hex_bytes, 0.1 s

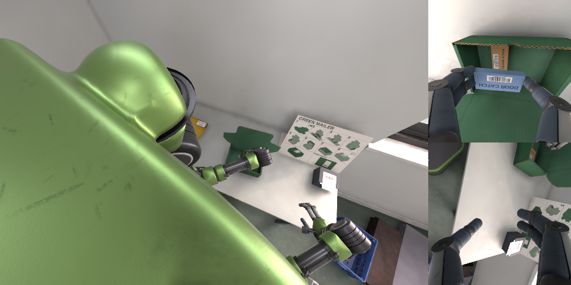R 435 777 20, -3 82 58, -4 -58 82, 60, tips 0 -39 145, 12 38 147, -12 38 146. L 214 848 315, 23 96 15, -91 15 39, 80, tips 0 48 145, 12 -49 146, -12 -48 147. Base. Head 52 62. Camera 973, 0 88 47, 100 0 0

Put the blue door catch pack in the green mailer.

80080080080080080085F8008008008008008008008008008008008008008008007C2800800800800800800800800800800800800800800
